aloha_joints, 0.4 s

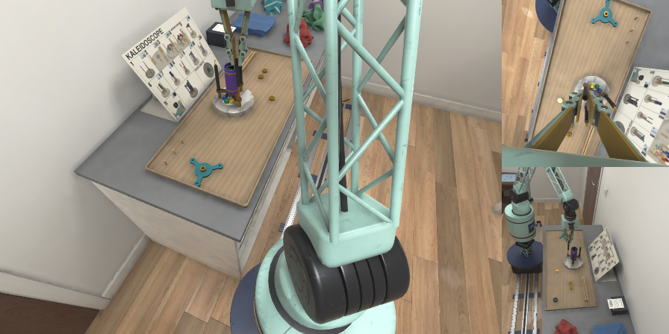R joints 23 28 105 0 48 -152, 696 -277 255, 0 0 -100, 77 64 0, 13. Torso joints 80. Base. Camera 37 166 718, 46 -35 -82, -61 -79 0
[0.395, 0.492, 1.824, 0.002, 0.829, -2.657, 0.07, 0.080, 0.000, 0.000, 0.000]

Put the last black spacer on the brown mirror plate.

[0.395, 0.533, 1.863, 0.001, 0.745, -2.657, 0.05, 0.079, 0.000, 0.000, 0.000]
